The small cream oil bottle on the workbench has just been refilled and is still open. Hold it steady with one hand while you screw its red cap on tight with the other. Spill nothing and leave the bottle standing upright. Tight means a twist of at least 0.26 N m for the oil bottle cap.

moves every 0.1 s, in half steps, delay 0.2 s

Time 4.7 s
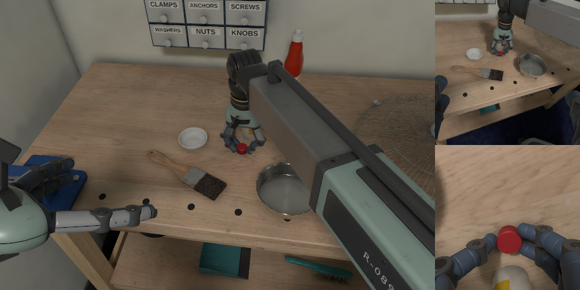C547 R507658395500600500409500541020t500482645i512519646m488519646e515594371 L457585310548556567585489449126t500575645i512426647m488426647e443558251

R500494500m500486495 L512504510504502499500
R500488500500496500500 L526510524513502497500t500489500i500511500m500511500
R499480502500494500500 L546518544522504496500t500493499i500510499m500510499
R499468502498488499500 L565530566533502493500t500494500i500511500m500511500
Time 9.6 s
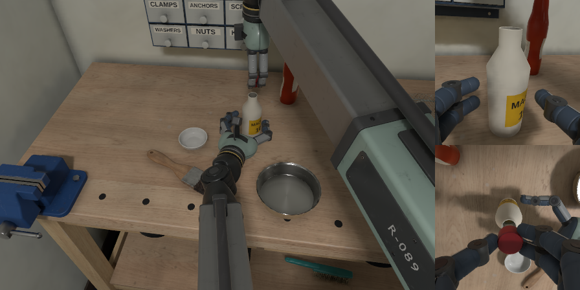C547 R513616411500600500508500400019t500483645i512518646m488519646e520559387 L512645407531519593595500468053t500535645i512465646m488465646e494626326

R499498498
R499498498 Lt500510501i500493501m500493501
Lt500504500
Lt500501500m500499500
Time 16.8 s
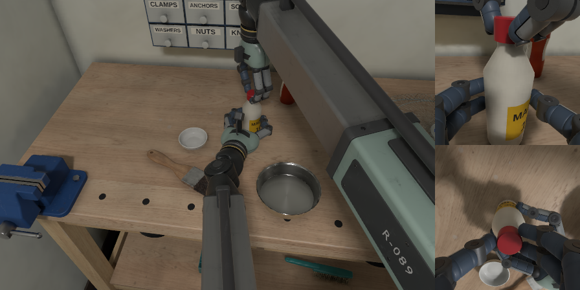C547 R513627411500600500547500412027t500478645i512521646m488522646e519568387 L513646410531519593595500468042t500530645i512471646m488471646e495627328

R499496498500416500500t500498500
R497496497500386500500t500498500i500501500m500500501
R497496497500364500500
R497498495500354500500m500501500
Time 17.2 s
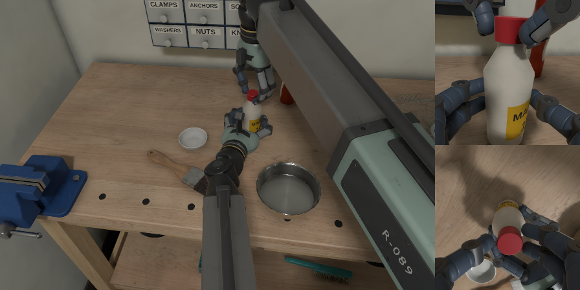C547 R513627411500600500576500435031t500476645i512523646m488523646e519568387 L513646410531519593595500468042t500530645i512471646m488471646e495627328

R499498496500350500500
R499498496500348500500
R499496496500348500500
R499496496500348500500
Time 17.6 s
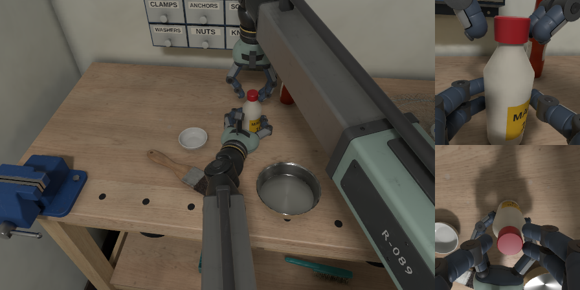C547 R512627411500600500599500511032t500475645i512524646m488524646e519568387 L513646410531519593595500469042t500530645i512471646m488471646e495627328

R499496496500348500500
R501498496500348500500
R501498496500348500500
R503498497500348500500
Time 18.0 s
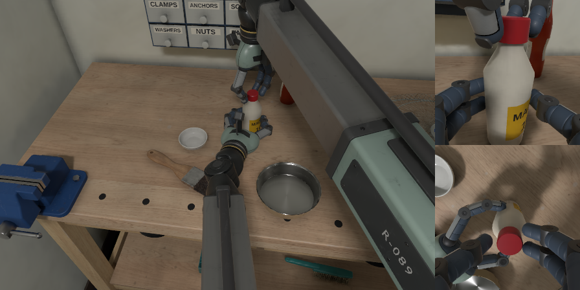C547 R512627410500600500558500581032t500475645i512524646m488524646e519568386 L513646410531519593595500469042t500530645i512471646m488471646e495627328

R501498496500348500500
R502498499500348500500
R501496498500348500500
R502496499500348500500
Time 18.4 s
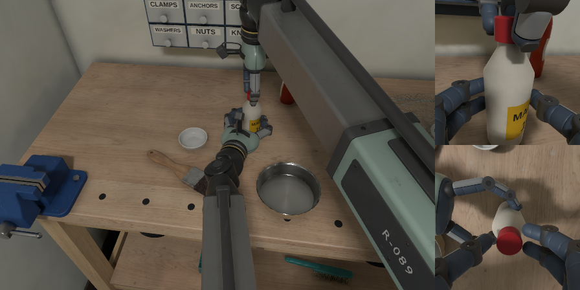C547 R513627410500600500478500598032t500475645i512524646m488524646e520568386 L513646410531519593595500469042t500530645i512471646m488471646e495627328

R501496498500348500500
R502498501501348498500
R500498500501348498500
R499498502501348498500
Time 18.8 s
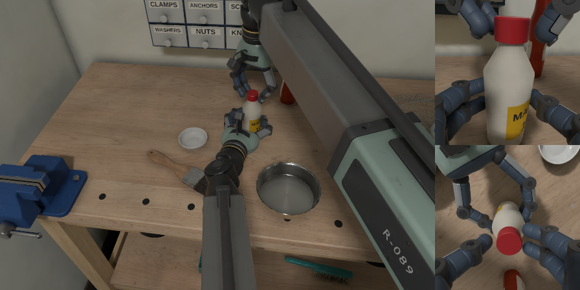C547 R513627410500600500413500549032t500475645i512524646m488524646e520568386 L513646410531519593595500469042t500530645i512471646m488471646e495627328

R499498502500348500500
R499498502500350500500
R500498500500354500500
R498496499500374500500
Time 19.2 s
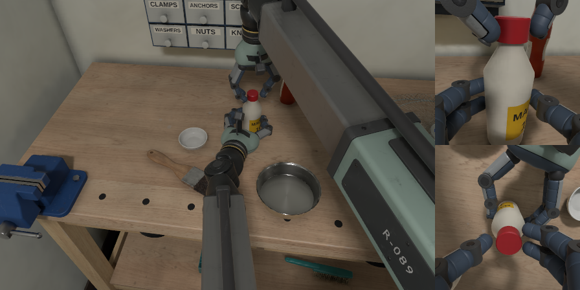C547 R513627411500600500405500468032t500475645i512524646m488524646e520568387 L513646410531519593595500469042t500530645i512471646m488471646e495627328

R498496499500402500500
R498496499500436500500
hold
hold
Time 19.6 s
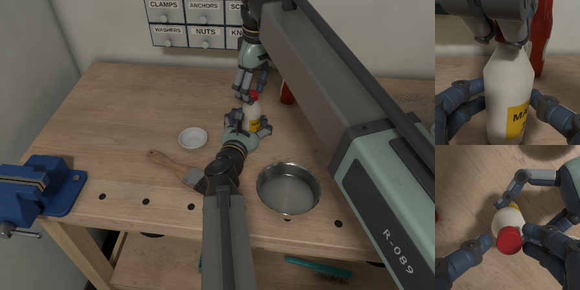C547 R513627411500600500441500419032t500475645i512524646m488524646e520568387 L513646410531519593595500469042t500530645i512471646m488471646e495627328

hold
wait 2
Rt500505500i500496500m500496500
hold
hold
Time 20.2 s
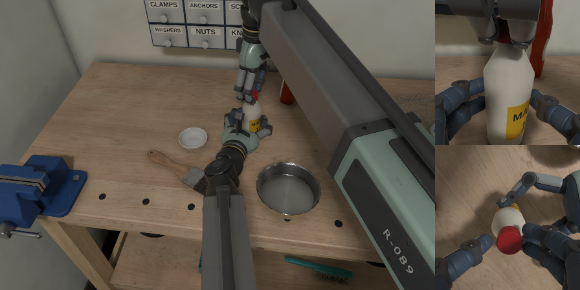C547 R513627411500600500446500416032t500475645i512524646m488524646e520568387 L513646410531519593595500469042t500530645i512471646m488471646e495627328

Rt500505500i500496500m500496500
Ri500496500m500496500
Rt500499500
Rt500506498i500496499m500496499
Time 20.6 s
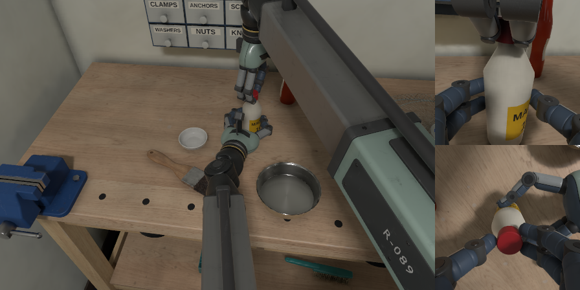C547 R513627411500600500445500416023t500480646i512520646m488520646e520568387 L513646410531519593595500469042t500530645i512471646m488471646e495627328

R499498498t500519492i500488496m500488496
Rt500530484i500480491m500480491
Rt500530483i500477489m500477489
R499498498500508500500t500530484i500475489m500475489
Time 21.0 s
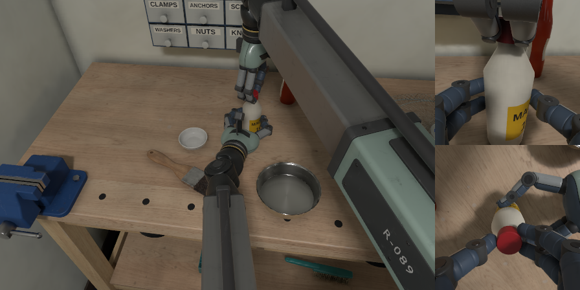C547 R513627411500600500445500416019t500482645i512519646m488519646e520568387 L513646410531519593595500469042t500530645i512471646m488471646e495627328

R499496498500522500500
R499496498500552500500i500476490
R499496498501586498500
R499498496501618498500
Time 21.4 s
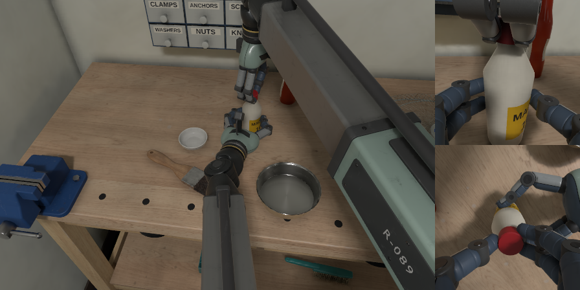C547 R513627411500600500440500420018t500483644i512518646m488519646e520568387 L513646410531519593595500469042t500530645i512471646m488471646e495627328

R499498496500638500500
R499498496500648500500
R499498496500654500500
R497498495500656500500
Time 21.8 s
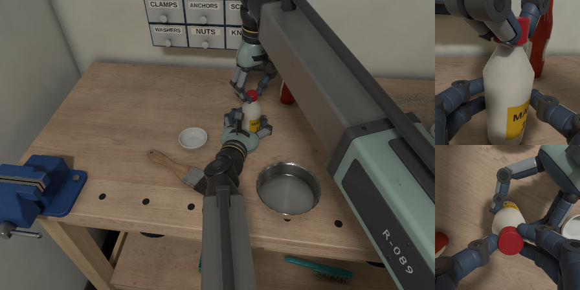C547 R513627411500600500404500470018t500483644i512518646m488519646e520568386 L513646410531519593595500469042t500530645i512471646m488471646e495627328

R497498495500656500500
R497496497500654500500
R497496497500654500500
R497496497500654500500
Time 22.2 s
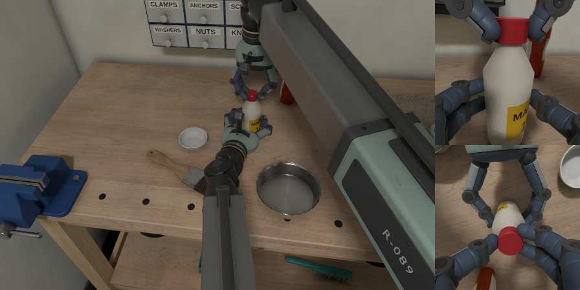C547 R513627410500600500415500553018t500483644i512518646m488519646e520568386 L513646410531519593595500469042t500530645i512471646m488471646e495627328

R497498497500656500500
R496498499500656500500
R496498499500656500500
R496498499500654500500
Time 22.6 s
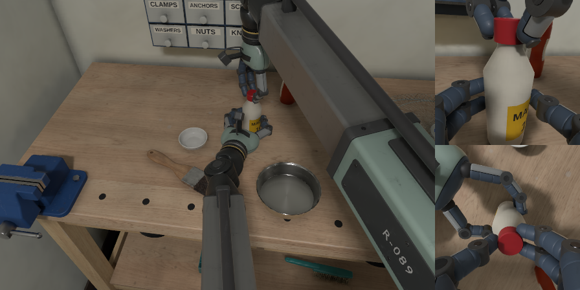C547 R513627410500600500484500599018t500483644i512518646m488519646e520568386 L513646409531519593595500468042t500530645i512471646m488471646e495627328

R496498499500654500500
R496496499500654500500
R498496501500656500500
R498496501500654500500
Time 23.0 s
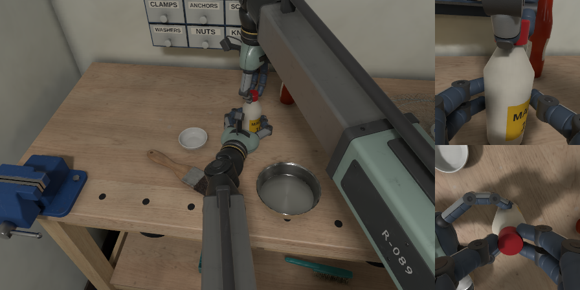C547 R512627410500600500564500577018t500483644i512518646m488519646e519569386 L513646409531519593595500468042t500530645i512471646m488471646e495627328

R499498502500650500500
R500498500500630500500
R500498500499600502500
R501496498499564502500
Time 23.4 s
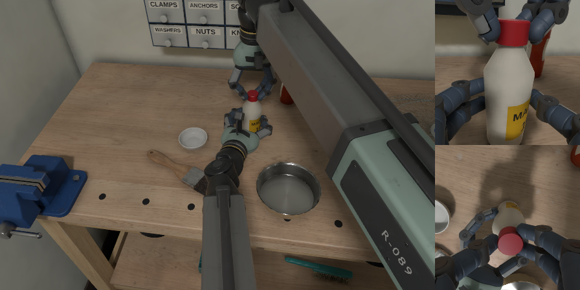C547 R512627411500600500600500503018t500483644i512518646m488519646e519569387 L513646410531519593595500469042t500530645i512471646m488471646e495627328

R499496498500534500500
R499496498500514500500
hold
hold
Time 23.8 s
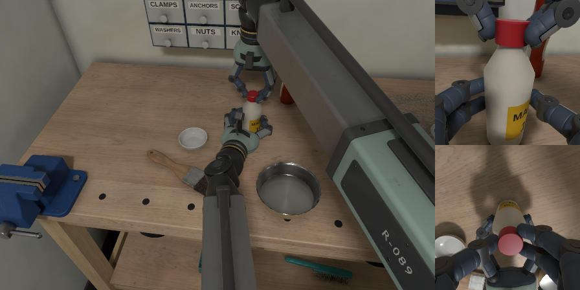C547 R512627411500600500594500467018t500483644i512518646m488519646e519569387 L513646410531519593595500468042t500530645i512471646m488471646e495627328

hold
R501496498500524500500
R500496500500546500500
R500498500500566500500
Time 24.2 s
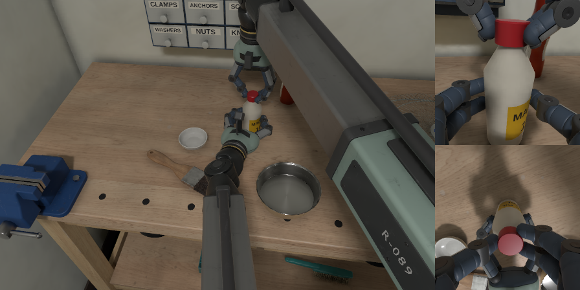C547 R512627411500600500594500466018t500483644i512518646m488519646e519569387 L513646410531519593595500468042t500530645i512471646m488471646e495627328

R500498500502570501500t500529485i500476489
R499498498502552501500
R499496498
hold
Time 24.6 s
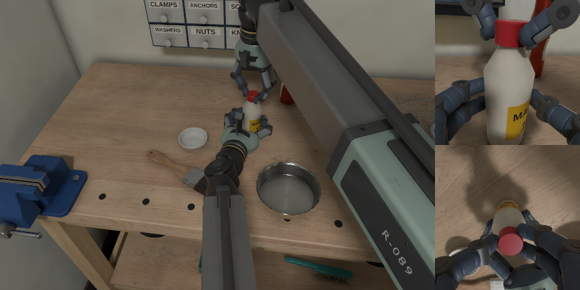C547 R513627411500600500577500437018t500483644i512518646m488518646e519569387 L513646410531519593595500469042t500530645i512471646m488471646e495627328

hold
hold
Rt500522490i500482493m500481493
Rt500508497i500494498m500493498
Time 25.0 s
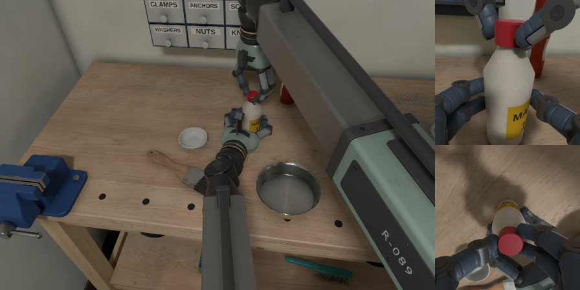C547 R513627411500600500572500431018t500483644i512518646m488518646e519569387 L513646410531519593595500469042t500530645i512471646m488471646e495627328

Rt500499500i500501500m500501500
Rt500497500i500503500m500503500
Rt500496500i500504500m500504500 Lt500474491m500524492
hold
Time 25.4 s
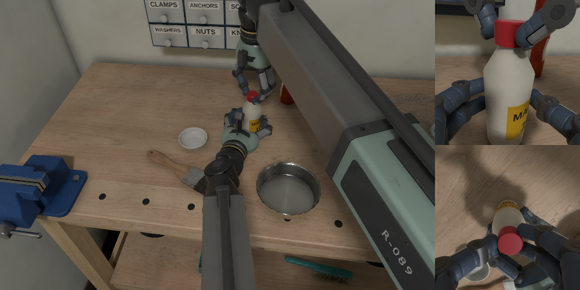C547 R512627411500600500572500431022t500481645i512519646m488520646e519569387 L513646410531519593595500469042t500530645i512471646m488471646e495627328

hold
Rt500498500
Rt500498500i500501500m500501500
Rt500498500i500502500
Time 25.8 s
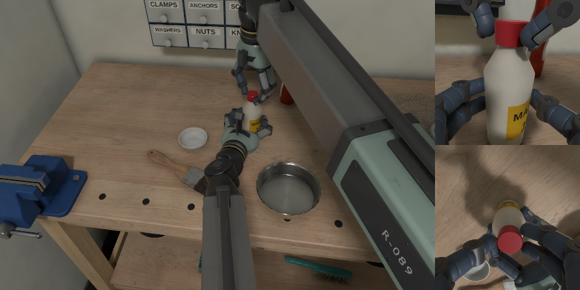C547 R512627411500600500572500431028t500478645i512522646m488523646e519568387 L513646410531519593595500468042t500530645i512471646m488471646e495627328

R499498498500498500500t500498500
R499498498500486500500m500501500
R499498498500466500500
R499496498500430500500
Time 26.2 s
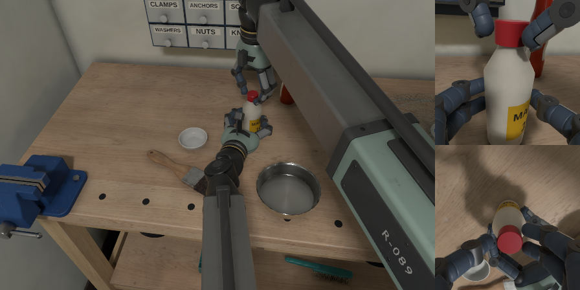C547 R512627411500600500573500431032t500475645i512524646m488524646e519569387 L513646410531519593595500469042t500530645i512471646m488471646e495627328

R499496498500396500500
R499496498500370500500
R499498496500356500500
R499498496500348500500
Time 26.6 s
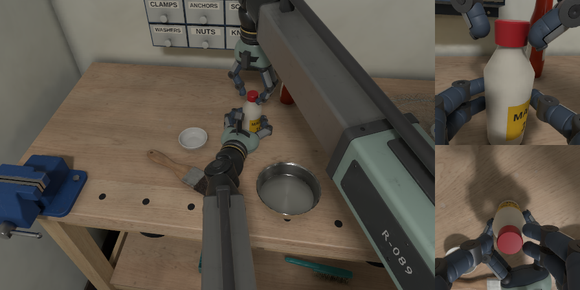C547 R512627411500600500593500464033t500475645i512524646m488524646e519568387 L513646410531519593595500469042t500530645i512471646m488471646e495627328

R499498496500346500500
R499498496500346500500
R499496496500346500500
R499496496500350500500
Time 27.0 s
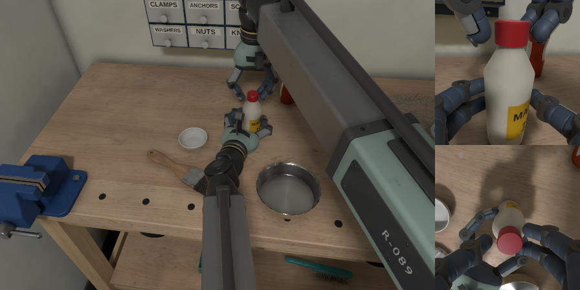C547 R512627411500600500589500545033t500475645i512524646m488524646e519569386 L513646410531519593595500469042t500530645i512471646m488471646e495627328

R501496496500358500500
R501498496500384500500
R501498496500416500500
R501498498500452500500
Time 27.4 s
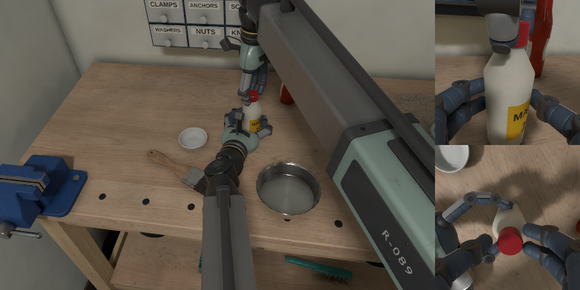C547 R512627410500600500529500596033t500475645i512524646m488524646e520568386 L513646410531519593595500469042t500530645i512471646m488471646e495627328

hold
R499496498500492500500
hold
hold
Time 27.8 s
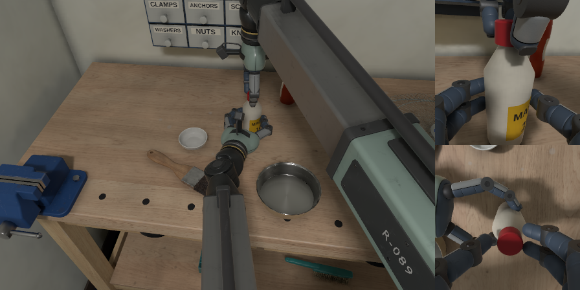C547 R513627410500600500500500600033t500475645i512524646m488524646e520569386 L513646410531519593595500469042t500530645i512471646m488471646e495627328

hold
Rt500504500i500496500m500496500
hold
Rt500504500m500496500
Rt500504500i500496500m500496500
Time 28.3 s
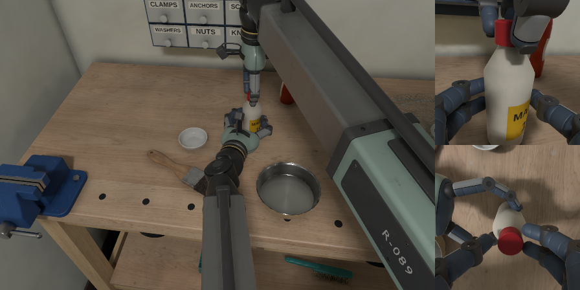C547 R513627410500600500500500600028t500477645i512522646m488522646e520568386 L513646410531519593595500469042t500530645i512471646m488471646e495627328

Rt500504500i500496500m500495500
Rt500504500m500501500
Rt500499500i500496500m500501500
Rt500511496i500492498m500490497
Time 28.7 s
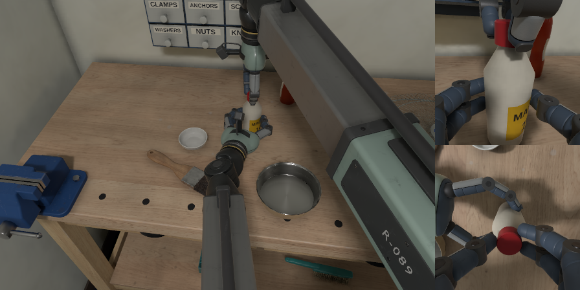C547 R513627410500600500500500600022t500480645i512519646m488520647e520568386 L513646410531519593595500468042t500530645i512471646m488471646e495627328

Rt500521490i500484494m500480493
Rt500523489i500484493
R499498498500504500500t500522490i500484493
R499498498500514500500
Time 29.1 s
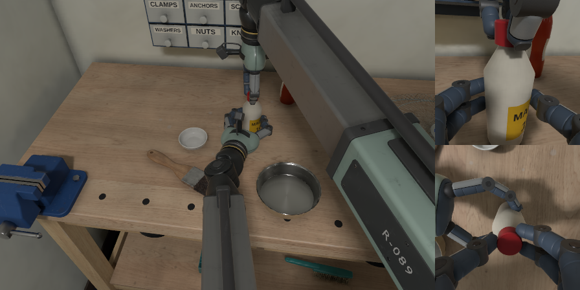C547 R513627410500600500500500600018t500482644i512517646m488519646e520568386 L513646409531519593595500469042t500530645i512471646m488471646e495627328

R498498499500532500500
R498498499500556500500m500482493
R498498499500574500500
R498498499500586500500
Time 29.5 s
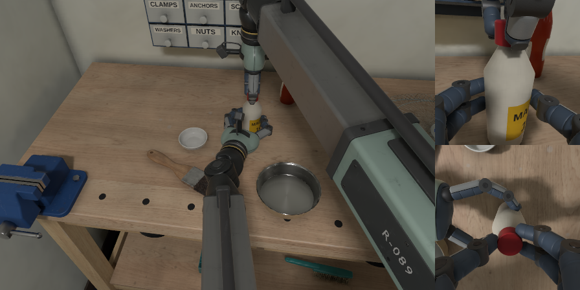C547 R513627410500600500514500599018t500483644i512517646m488519646e520569386 L513646409531519593595500469042t500530645i512471646m488471646e495627328

R498498499500578500500
R499498498500562500500
R499498498500540500500
hold
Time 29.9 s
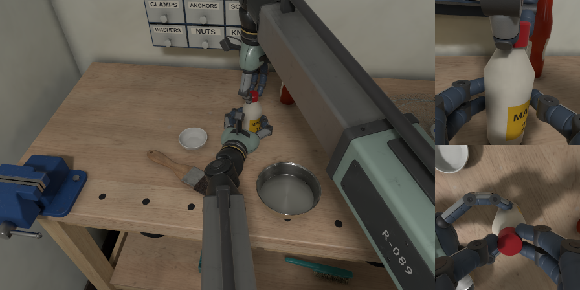C547 R512627410500600500554500584018t500483644i512517646m488519646e519569386 L513646410531519593595500468042t500530645i512471646m488471646e495627328

hold
hold
hold
R499496498500524500500
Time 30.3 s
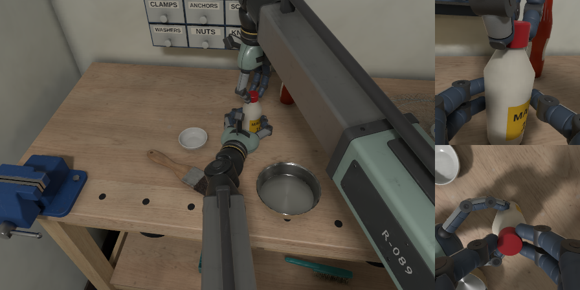C547 R512627410500600500561500579018t500483644i512517646m488519646e519569386 L513646409531519593595500468042t500530645i512471646m488471646e495627328

R498496499500548500500
R498498499500566500500
R498498499500570500500t500522490i500483494m500480493
R498498499500552500500t500525488i500481492m500477491
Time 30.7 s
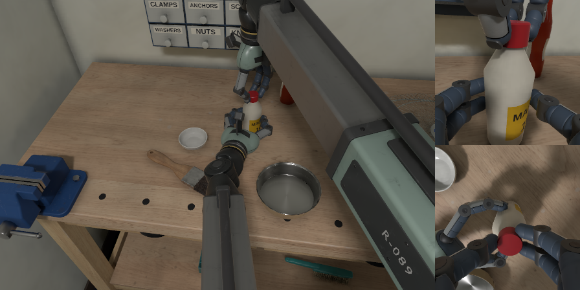C547 R512627410500600500575500566018t500483644i512516646m488519646e519569386 L513646409531519593595500468042t500530645i512471646m488471646e495627328

Rt500528485i500480491m500475489
Rt500529484i500481491m500473488
R501498498500506500500
L498498499
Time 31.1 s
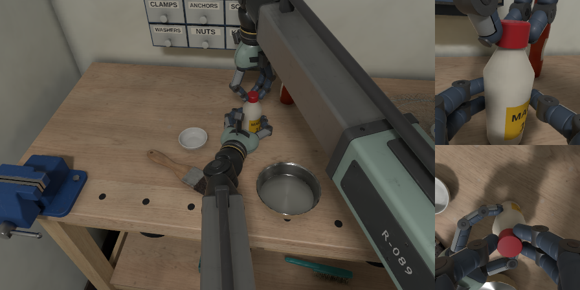C547 R512627411500600500588500548017t500483644i512514645m488520647e519569386 L513646409532519593595500467042t500529645i512471647m488470646e494627328

hold
hold
R499498496500488500500t500515494i500490496m500485495
R499498496500478500500t500500501i500499500m500499500
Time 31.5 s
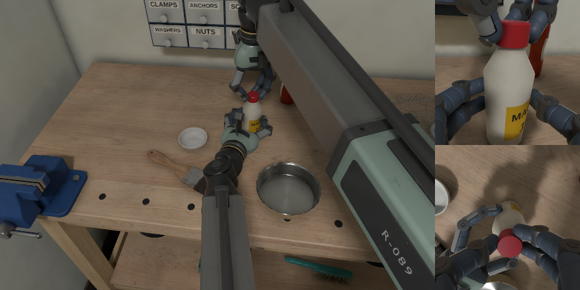C547 R512627411500600500588500548017t500483644i512514645m488520647e519569386 L513646409532519593595500467042t500529645i512471647m488470646e494627328

R499498496500478500500t500498500i500502500m500502500
Rt500496500i500504500m500504500
R501498498t500491499i500512500m500509499 L500498500498498499500
Rt500489500i500515501m500509500
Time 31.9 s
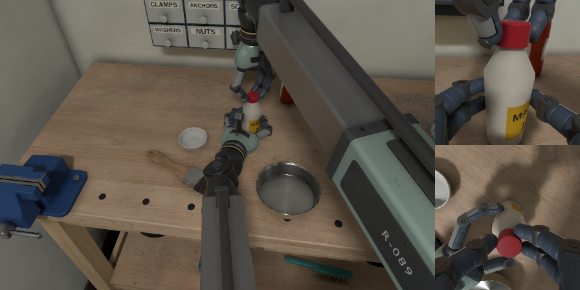C547 R512627410500600500583500556022t500480645i512516645m488522647e519569386 L513646409531519593595500468042t500530645i512471646m488471646e494627328

Rt500492501i500515501m500505500
Rt500497501i500506501m500501500
Ri500501500
R499494498i500498500 Lt500486497i500511498m500512497
